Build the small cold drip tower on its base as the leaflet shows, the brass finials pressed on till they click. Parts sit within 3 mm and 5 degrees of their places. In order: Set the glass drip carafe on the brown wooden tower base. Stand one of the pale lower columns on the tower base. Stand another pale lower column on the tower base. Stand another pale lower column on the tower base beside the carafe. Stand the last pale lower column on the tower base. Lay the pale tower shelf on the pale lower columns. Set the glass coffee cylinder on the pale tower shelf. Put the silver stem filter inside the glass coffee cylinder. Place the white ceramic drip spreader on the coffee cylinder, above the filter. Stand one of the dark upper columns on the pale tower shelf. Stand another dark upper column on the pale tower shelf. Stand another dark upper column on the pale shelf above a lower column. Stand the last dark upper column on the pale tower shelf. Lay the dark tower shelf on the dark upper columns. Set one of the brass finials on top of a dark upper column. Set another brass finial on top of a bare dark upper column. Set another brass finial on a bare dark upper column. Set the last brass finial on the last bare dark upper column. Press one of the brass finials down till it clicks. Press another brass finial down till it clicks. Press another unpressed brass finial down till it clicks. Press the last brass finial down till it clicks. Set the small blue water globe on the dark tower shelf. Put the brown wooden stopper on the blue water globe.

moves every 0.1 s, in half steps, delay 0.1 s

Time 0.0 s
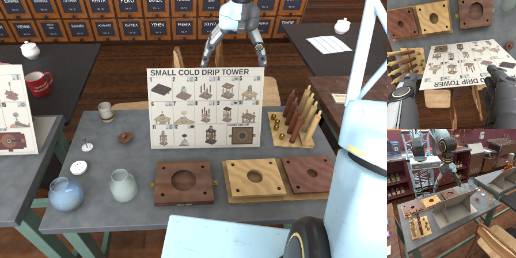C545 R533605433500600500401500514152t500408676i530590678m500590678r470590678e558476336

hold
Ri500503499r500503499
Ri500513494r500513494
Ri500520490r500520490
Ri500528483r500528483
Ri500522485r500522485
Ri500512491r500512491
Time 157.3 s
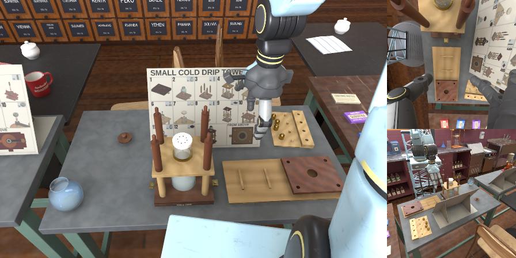C545 R549626382499600501498499600095t500440676i530625657m500558678r470625657e556464313

R588560491t500488500m500511500
R588558491t500487500m500511500
R588558491t500486500m500511500
R588558491t500488500m500512500
R588560493t500489500m500511500
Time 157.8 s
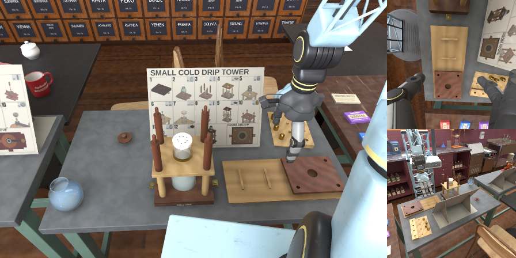C545 R570640380499600500497500600127t500424676i530625657m500574679r470625657e567469322

R588560493t500488500m500511500
R588560493500498498500t500493501m500508500
R584562492t500494500
R580568493
R570576493
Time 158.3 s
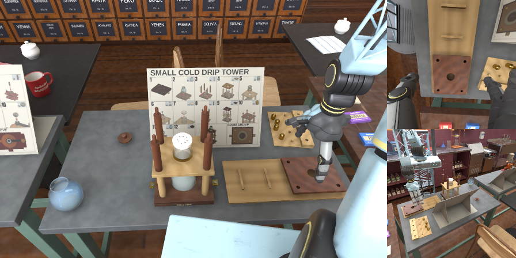C545 R594657378499600500496500600152t500411676i530625657m500588678r470625657e584480332

R556582495
R534572498
R516556499
R502530500
hold
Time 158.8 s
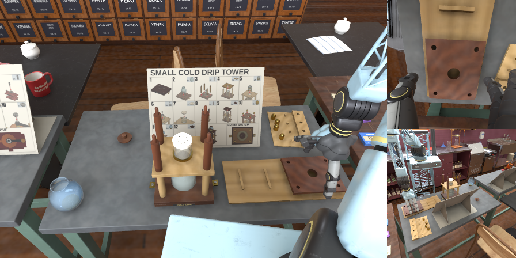C545 R604676377499600500496500600152t500409676i530625657m500588678r470625657e596495343

hold
hold
R499514506
R498526511
R498532509500498500500
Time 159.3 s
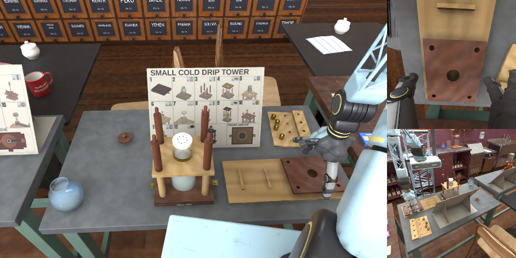C545 R604678378499600500496500600152t500409676i530625657m500588678r470625657e595497346

R498530502
R500518500
hold
R500500500
hold
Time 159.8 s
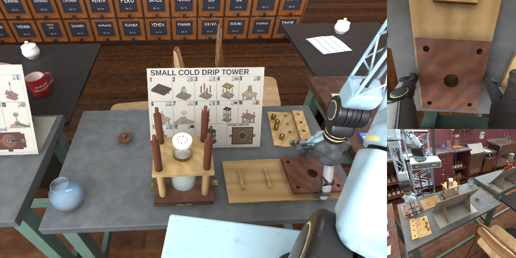C545 R604683379499600500495500600152t500409676i530625657m500588678r470625657e596501350

Rt500501500m500499500
Rt500505500m500496500
hold
Rt500504500m500496500
Rt500503500m500496500
Rt500503500
Rt500503499m500497499
Rt500503501i500499501m500493502r500499501
Rt500515504i500495504m500473504r500494505
Rt500528506i500493506m500454504r500493506
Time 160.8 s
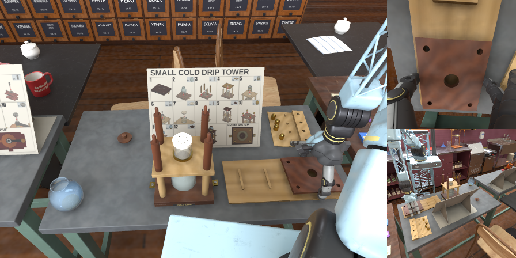C545 R604683379500600500495500600141t500416676i530625657m500581678r470625657e596502350

Rt500532505i500493506m500450502r500492506
Rt500534504i500492506m500449500r500492506
R500496500i500492506r500492506
R500476500i500492506r500492505
R498448498i500492505r500492505
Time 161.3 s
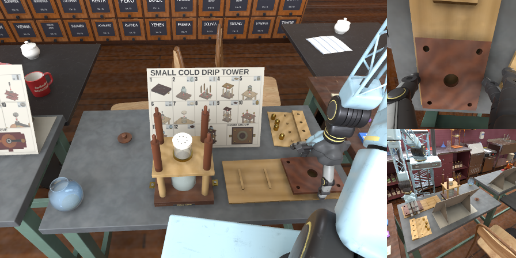C545 R604682379500600500495500600137t500418677i530613667m500578679r470612667e596500349

R493418497i500492505m500448500r500492505
R490398500r500492505
R484392499i500494503r500492505
R475392499e468428419
R467396496i500495502r500496502e462434420
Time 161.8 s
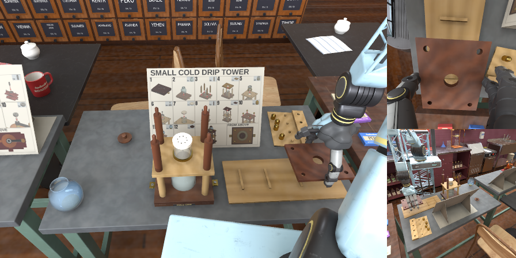C545 R601658379500600501495499600137t500418677i530602673m500578679r470600674e588481330

R458398496i500495502r500499500e453438423
R449402498i500495502r500499500e446444429
R440408497i500496502m500449500r500499500e442450432
R432416495r500497501
R424420496
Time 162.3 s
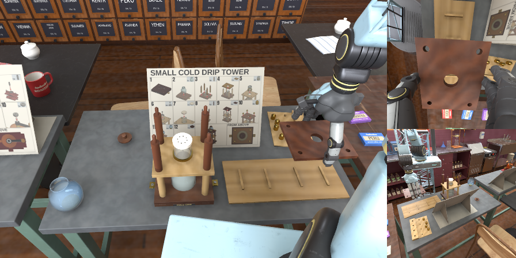C545 R590634378500600501495499600137t500418677i530596676m500578679r470597675e576468314

R416428496
R411436494
R407442495
R404446496500502502500
R399454495
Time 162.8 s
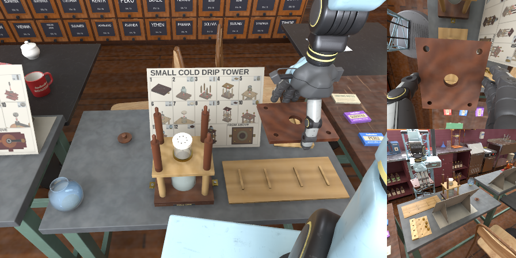C545 R565614376500600501495499600137t500418677i530595676m500578679r470595676e557459296

R397460493
R395464495
R395466495
R395466495
R395466494
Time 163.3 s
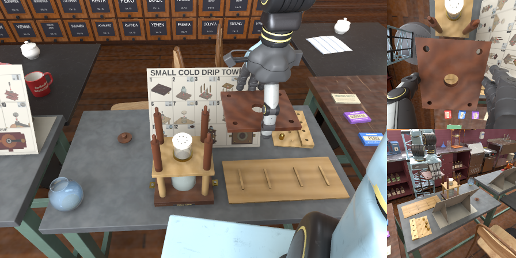C545 R537604375500600501496499600137t500418677i530595676m500578679r470595676e547456288

R395466494
R395470495
R393480496
R393494496
R406520496
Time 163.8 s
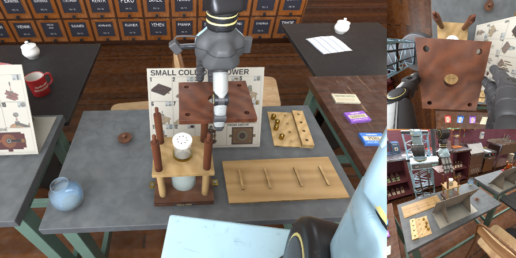C545 R511597373500600501496499600137t500418677i530595676m500578679r470595676e543456287

R422542497
R453554499
R480552500
R496532499
R502510500
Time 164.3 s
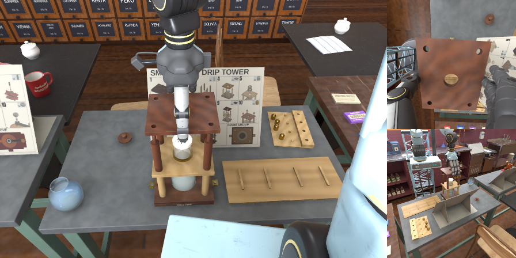C545 R494607373500600500496500600137t500418677i530595676m500578679r470595676e542459301

hold
hold
hold
R500502500e506504509
R498506500498502500500
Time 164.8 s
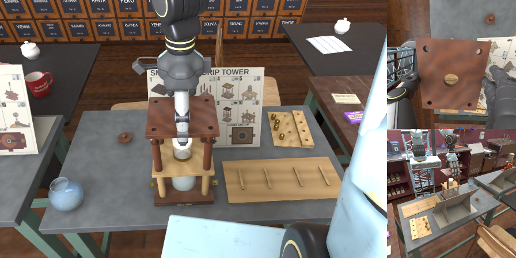C545 R494609373499600501496499600137t500418677i530595676m500578679r470595676e542460302

R498510502
R498510500
R498508498
R500508500
R500510502
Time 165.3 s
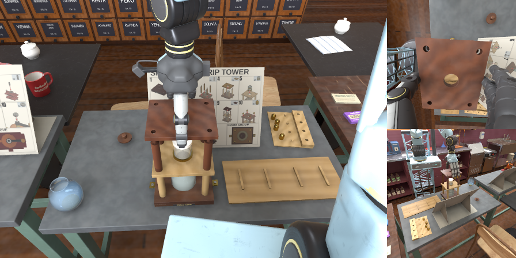C545 R493611373499600500497500600137t500418677i530595676m500578679r470595676e543461306

R500510500
R500508500
R500508500
R500508500
R502510500
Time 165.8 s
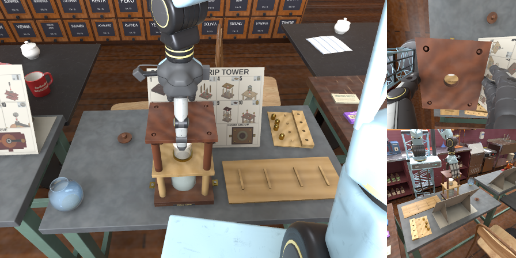C545 R493614373499600500497500600137t500418677i530595676m500578679r470595676e543462308

R502510500
R502510500
R500508500
R500508500
hold
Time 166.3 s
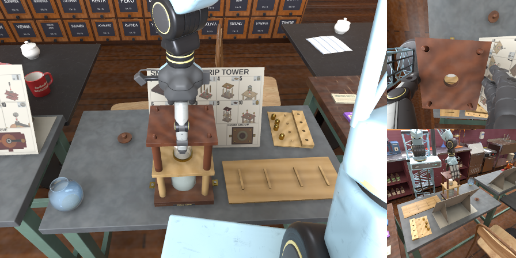C545 R493617373499600500497500600137t500418677i530595676m500578679r470595676e543462311

hold
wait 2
R500500500t500524503m500461502
Rt500508502m500487503
Rt500499500m500501500
hold
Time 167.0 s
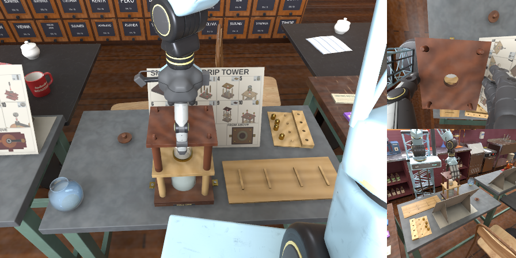C545 R493617373499600500497500600139t500417677i530595676m500579679r470595676e542463311

hold
Rt500500501m500500501
Rt500498501m500502501
Rt500495500i500510495m500506500r500510495
Rt500494499i500519490r500517491
Rt500497499i500523486m500504499r500517490
R500498500i500518487r500516489
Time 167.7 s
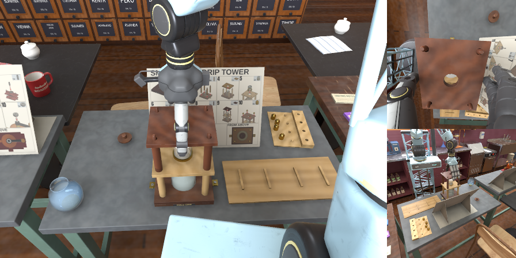C545 R493617373499600500497500600152t500411676i530604672m500586679r470603672e542463311

R500482498i500511491r500514489
R502466498i500509492r500511492
R502460498r500507495
R500464500502500500500
R500478502i500504496
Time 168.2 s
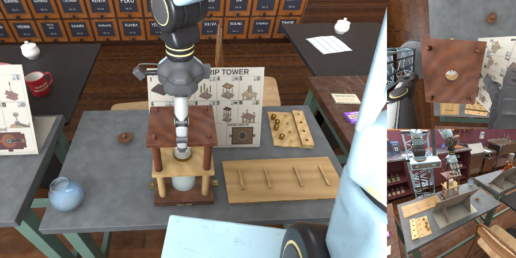C545 R493611373499600500497500600152t500410676i530622660m500588678r470625657e542460304

R500492500r500500499
Ri500504496
Ri500503497r500503497
R500496500500498500500t500502500m500499500r500504497
R504476501500492500500t500505500m500495500
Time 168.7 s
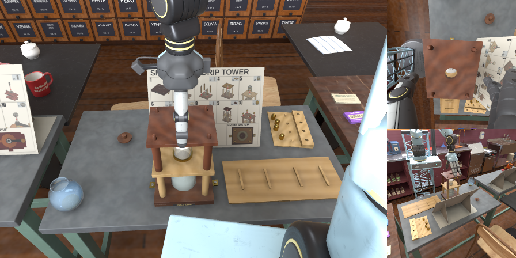C545 R493609373499600501497499600152t500410676i530621660m500588678r470621660e542460303

R513456506500484500500t500508500m500492500
R534454518500476500500t500510500m500490500
R557468530498468500500t500510500m500490500
R577494542498462498500t500508500m500490500
R586518547500456500500t500506500m500490500
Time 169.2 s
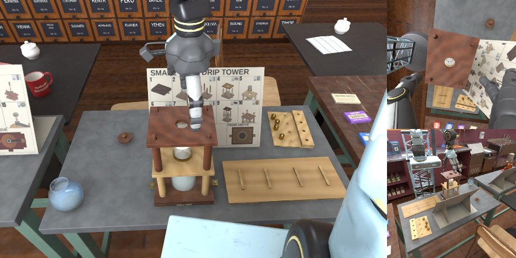C545 R500600376499600500479499598131t500421676i530621661m500576679r470625657e544458297

R586536547500450500500t500506500m500489500
R584544547502448500500t500506499m500489499
R584548545502446498500t500507499m500489499e554522557
R582548545502442498500t500508500m500489500e560526558
R584548545502440500500t500508500m500489500
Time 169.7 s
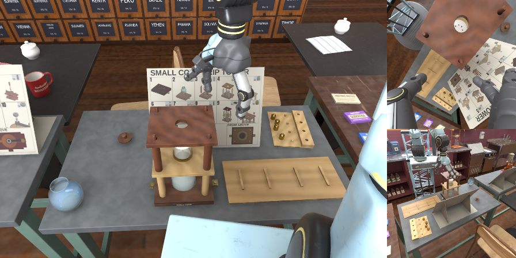C545 R523609389499600500437499578106t500431676i530621661m500560678r470625657e555462309

R582548544502440500500t500509500m500489500
R582550544502440500500t500509500m500489500
R582550545502438498500t500509500m500489500
R582548545502438498500t500509500m500488500
R580548544502438500500t500509500m500488500
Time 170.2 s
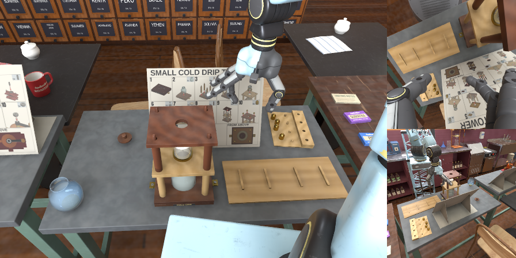C545 R546623401499600500405499531078t500442676i530621661m500543678r470625657e574472323

R580550544502438500500t500509500m500488500
R582552544502438500500t500510500m500489500
R579556542502440498500t500511500m500495500
R575560541502442498500t500512500m500496500
R571566541502444500500t500512500
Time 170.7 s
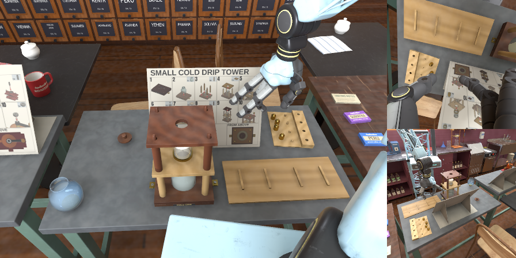C545 R567637413499600500404499473049t500455676i530621661m500527678r470625657e595487334

R566570538502446500500t500512499e571576531
R561578533502450500500t500503499m500495499
R552584529502454498500t500512497i500501499m500481494r500496503
R541590523502456498500t500502500i500504496m500501500r500500499
R530592517502462500500t500504501r500501499
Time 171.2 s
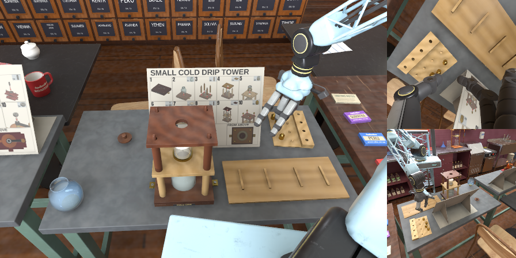C545 R585657422499600500428499431028t500468675i530620661m500520676r470624658e613508343

R516580509502472500500i500503497
R505560505502482500500i500503497
R498530502t500501500i500503497
Ri500503497
Ri500503497
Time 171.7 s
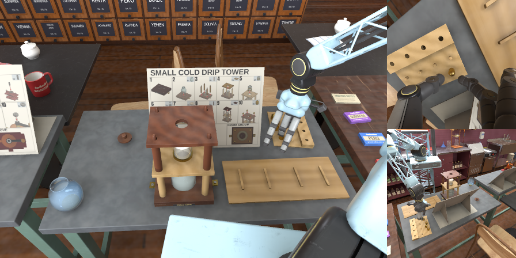C545 R589675425499600500446499416030t500472676i530618663m500525678r470625657e618522350

Ri500503497
R500500500i500504496
hold
R500508500i500506495
R500526500
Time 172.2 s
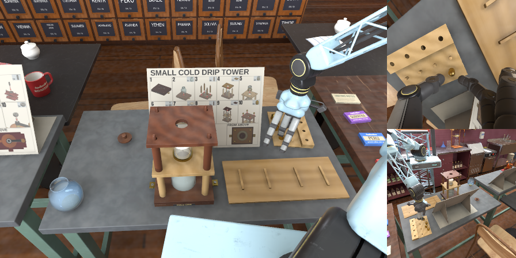C545 R589675425499600501446500416030t500472676i530615665m500525678r470625657e618522350

R500538500e503526516
R500540500i500505496e503528516
R500528498i500505496e500520512
R500514498i500505496e499510506
Ri500504496e500502502
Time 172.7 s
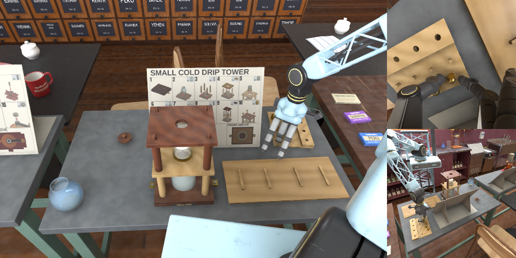C545 R589683425499600500446500416030t500472676i530622660m500525678r470625657e619527353

R500500500i500503497
hold
Rt500503500m500497500
Rt500505500m500496500
hold
Rt500505500m500496500
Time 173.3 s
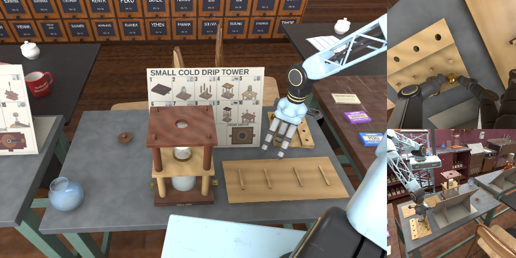C545 R589684425499600501446500416026t500474676i530624657m500523678r470625657e619527353

Rt500505500m500496500
Rt500505500m500496500
Rt500505500m500496500
Rt500503499i500499501m500495498r500499501
Rt500507497i500493506m500488495r500493506
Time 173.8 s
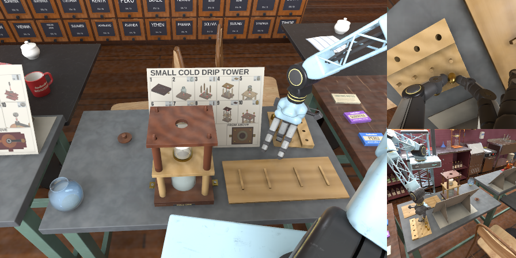C545 R589683425499600501446500416017t500480676i530624657m500520678r470625657e619527353

Rt500510495m500482492
Ri500492506m500484494r500492506
Rt500511496i500492506m500483494r500492506
R500484500i500492506r500492506
R498458500i500492505r500492505
